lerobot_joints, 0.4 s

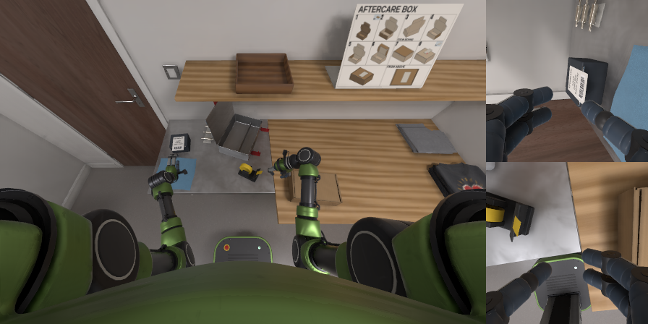R joints 7 -2 108 45 -99 96, 473 -184 187, 11 6 -99, -9 -99 -7, 31, tips 0 -24 146, 12 24 147, -12 23 147. L joints 26 -6 95 13 -59 -25, 576 384 163, 95 8 -31, -30 -2 -95, 29, tips 0 23 145, 12 -23 147, -12 -23 146. Torso joints 777. Base. Head 0 60. Camera 99 0 966, 50 0 -87, 0 -100 0
{"right_j1.pos": 7.3, "right_j2.pos": -2.0, "right_j3.pos": 108.5, "right_j4.pos": 44.8, "right_j5.pos": -98.7, "right_j6.pos": 96.0, "right_grip.pos": 24, "right_thumb_x.pos": 0.0, "right_thumb_y.pos": -24.4, "right_thumb_z.pos": 146.0, "right_index_x.pos": 11.5, "right_index_y.pos": 23.6, "right_index_z.pos": 146.8, "right_middle_x.pos": -11.5, "right_middle_y.pos": 23.4, "right_middle_z.pos": 146.7, "left_j1.pos": 25.9, "left_j2.pos": -6.3, "left_j3.pos": 95.3, "left_j4.pos": 12.8, "left_j5.pos": -59.1, "left_j6.pos": -24.9, "left_grip.pos": 23, "left_thumb_x.pos": 0.0, "left_thumb_y.pos": 23.5, "left_thumb_z.pos": 145.4, "left_index_x.pos": 11.5, "left_index_y.pos": -22.9, "left_index_z.pos": 146.7, "left_middle_x.pos": -11.5, "left_middle_y.pos": -22.8, "left_middle_z.pos": 146.4, "t1.pos": 777.4, "forward.pos": 0.0, "left.pos": 0.0, "turn_left.pos": 0.0, "pan.pos": 0.1, "tilt.pos": 60.1}

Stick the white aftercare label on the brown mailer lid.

{"right_j1.pos": 7.3, "right_j2.pos": -2.0, "right_j3.pos": 108.5, "right_j4.pos": 44.8, "right_j5.pos": -98.7, "right_j6.pos": 96.0, "right_grip.pos": 25, "right_thumb_x.pos": 0.0, "right_thumb_y.pos": -24.3, "right_thumb_z.pos": 146.0, "right_index_x.pos": 11.5, "right_index_y.pos": 23.5, "right_index_z.pos": 146.8, "right_middle_x.pos": -11.5, "right_middle_y.pos": 23.5, "right_middle_z.pos": 146.8, "left_j1.pos": 27.6, "left_j2.pos": 2.3, "left_j3.pos": 73.9, "left_j4.pos": 19.9, "left_j5.pos": -41.6, "left_j6.pos": -32.3, "left_grip.pos": 23, "left_thumb_x.pos": 0.0, "left_thumb_y.pos": 22.7, "left_thumb_z.pos": 145.3, "left_index_x.pos": 11.5, "left_index_y.pos": -22.2, "left_index_z.pos": 146.6, "left_middle_x.pos": -11.5, "left_middle_y.pos": -22.1, "left_middle_z.pos": 146.3, "t1.pos": 777.5, "forward.pos": 0.1, "left.pos": 0.0, "turn_left.pos": 0.0, "pan.pos": -0.1, "tilt.pos": 60.1}
